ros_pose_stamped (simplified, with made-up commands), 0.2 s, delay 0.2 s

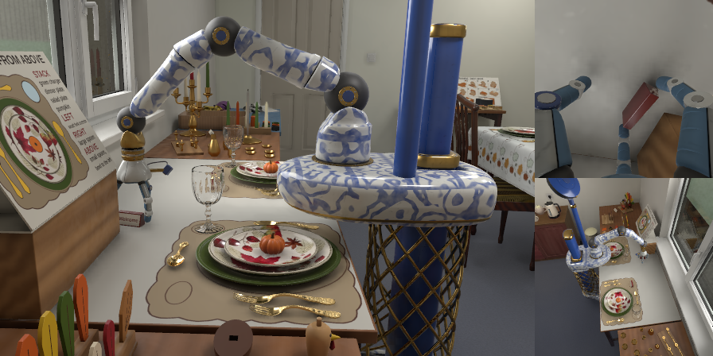R 613 -30 27, 0 0 -100, 28 96 0, 101, tips 0 -59 147, 51 29 147, -51 29 147. Base. Camera 266 1224 457, -1 -97 -25, -100 0 2
pose: {position: {x: 0.6134, y: -0.0302, z: 0.0271}, orientation: {x: -0.142, y: -0.990, z: 0.000, w: 0.001}}
gripper: {position: 0.1014}
thumb: {thumb_x: 0.0000, thumb_y: -0.0591, thumb_z: 0.1466}
index: {index_x: 0.0506, index_y: 0.0293, index_z: 0.1467}
middle: {middle_x: -0.0507, middle_y: 0.0294, middle_z: 0.1467}
base: {forward: 0.0000, left: 0.0000, turn_left: 0.000}

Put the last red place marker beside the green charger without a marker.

pose: {position: {x: 0.6137, y: -0.0284, z: 0.0263}, orientation: {x: -0.144, y: -0.990, z: 0.000, w: -0.001}}
gripper: {position: 0.0937}
thumb: {thumb_x: 0.0000, thumb_y: -0.0523, thumb_z: 0.1466}
index: {index_x: 0.0463, index_y: 0.0269, index_z: 0.1467}
middle: {middle_x: -0.0463, middle_y: 0.0269, middle_z: 0.1467}
